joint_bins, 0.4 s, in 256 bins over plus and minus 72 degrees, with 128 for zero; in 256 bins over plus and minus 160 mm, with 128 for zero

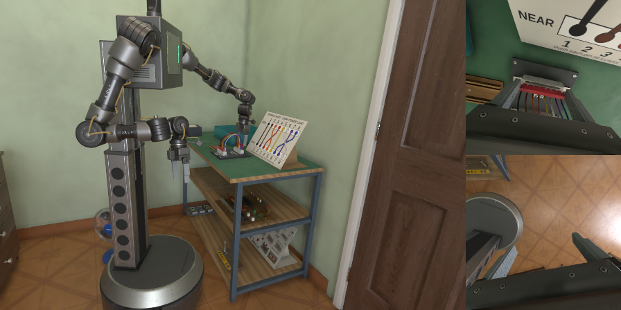R joints -29 9 -3 132 -35 -99 7, 224 -274 865, 11 -19 -98, 56 -80 22, 110. L joints 51 50 -74 82 -73 -19 -37, 455 408 858, -6 -3 -100, 46 -89 0, 87. Torso joints 895. Base. Camera 459 -1265 1265, -3 96 -28, 100 5 5

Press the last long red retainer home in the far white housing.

128 128 128 128 128 128 128 255 128 128 128 127 129 128 127 178 128 128 128 128
